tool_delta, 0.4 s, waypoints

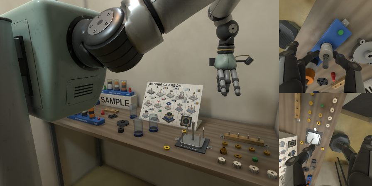R 338 150 653, 0 100 -1, -21 -1 -98, 56, tips 0 -38 145, 23 101 131, 0 35 147, -23 102 129. L -507 383 1212, 0 100 -5, -5 5 100, 31, tips 0 27 145, 23 -79 145, 0 -22 146, -23 -89 140. Base. Camera 1291, -1 22 97, 100 3 0

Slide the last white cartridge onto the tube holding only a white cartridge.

R501501500500500501501t500499500i500502499m500500500r500499501 L500500501499500499486t500487496i500500500m500519494r500499500 B500501500
